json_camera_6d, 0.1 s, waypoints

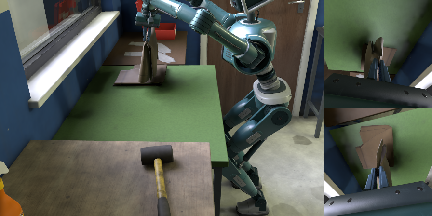R -54 -453 1874, -13 94 31, 99 12 3, 8. L -74 -338 1651, -10 77 63, -99 -13 1, 7. Base. Camera 1565, -4 -88 -47
{"right": {"position": [-0.054, -0.453, 1.874], "rotation": [0.014, -0.310, 0.951, 0.992, 0.124, 0.025], "gripper": 0.008}, "left": {"position": [-0.074, -0.338, 1.651], "rotation": [-0.096, 0.628, -0.773, -0.991, -0.135, 0.014], "gripper": 0.007}, "base": [0.000, 0.000, 0.000]}

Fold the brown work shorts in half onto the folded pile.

{"right": {"position": [-0.065, -0.456, 1.879], "rotation": [0.013, -0.308, 0.951, 0.994, 0.111, 0.022], "gripper": 0.005}, "left": {"position": [-0.085, -0.341, 1.658], "rotation": [-0.103, 0.625, -0.774, -0.985, -0.172, -0.008], "gripper": 0.006}, "base": [0.000, 0.000, 0.000]}
